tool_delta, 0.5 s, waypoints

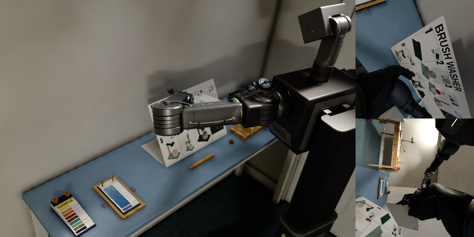R 282 876 1356, -88 47 3, -24 -39 -89, 0, tips 12 34 105, 20 43 106, 5 46 105, -8 36 47, -18 35 43. L 116 891 1326, 43 26 86, 28 -95 14, 81, tips 13 10 103, 20 -89 104, 6 -90 105, -8 -34 56, -18 -33 50. Base. Camera 1157, 5 58 81, 100 -8 0

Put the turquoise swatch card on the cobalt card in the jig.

R497518519497498500500t503514495i499498499m500495498r500500500l500500500 L498520518493501499500t500500501i500500500m500500500r500500500l501500500 B500500500
